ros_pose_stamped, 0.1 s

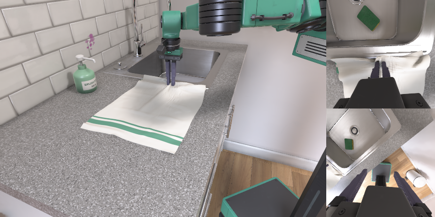R 447 53 1150, 0 0 -100, 0 -100 0, 80. L 367 437 925, 0 0 -100, -67 -74 1, 7. Camera -337 748 1284, 79 -31 -53, -37 -93 -2
right_pose: {position: {x: 0.4467, y: 0.0530, z: 1.1502}, orientation: {x: 1.000, y: 0.000, z: -0.001, w: 0.001}}
right_gripper: {position: 0.0800}
left_pose: {position: {x: 0.3672, y: 0.4372, z: 0.9248}, orientation: {x: 0.934, y: -0.358, z: -0.001, w: 0.003}}
left_gripper: {position: 0.0074}

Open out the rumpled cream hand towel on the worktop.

right_pose: {position: {x: 0.4472, y: 0.0534, z: 1.1499}, orientation: {x: 1.000, y: 0.000, z: 0.000, w: 0.001}}
left_pose: {position: {x: 0.3750, y: 0.4334, z: 0.9307}, orientation: {x: 0.935, y: -0.354, z: -0.002, w: 0.004}}
left_gripper: {position: 0.0068}
